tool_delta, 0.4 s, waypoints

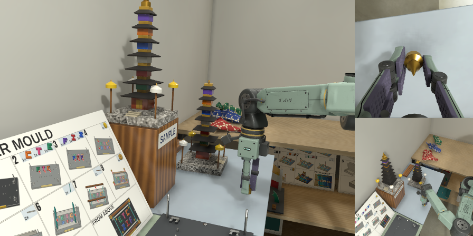R 218 374 866, 0 100 0, -45 0 -90, 25. Base. Camera 427, 1 21 98, 100 -5 0

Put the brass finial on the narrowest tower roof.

R439477392501502450492 B500500500
